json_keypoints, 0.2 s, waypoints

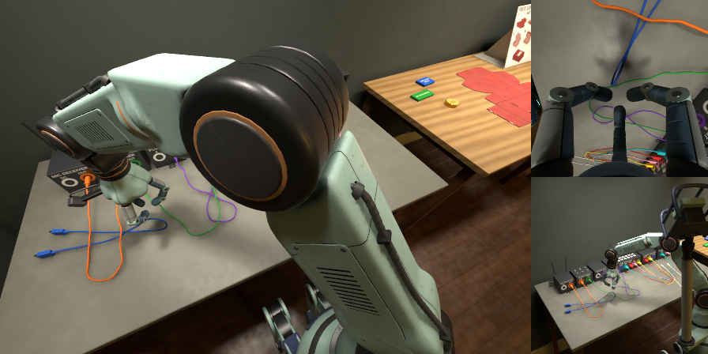R 412 342 115, 0 0 -100, 95 -32 0, 23, tips 0 -19 132, 17 10 133, -16 10 132. Base. Camera 48 180 589, 56 -25 -79, -41 -91 0
{"arm": {"points": [412.5, 341.5, 234.7, 392.1, 348.4, 114.7, 432.5, 334.8, 114.6], "thumb": [0.0, -19.5, 132.4], "index": [16.6, 9.8, 132.7], "middle": [-16.4, 9.8, 132.4]}, "base": [0.0, 0.0, 0.000]}

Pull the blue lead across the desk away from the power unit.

{"arm": {"points": [410.3, 345.8, 237.3, 389.9, 353.2, 117.4, 430.5, 339.6, 117.3], "thumb": [0.0, -19.9, 132.8], "index": [16.6, 9.7, 132.7], "middle": [-16.8, 10.2, 133.0]}, "base": [-0.1, 0.0, 0.000]}
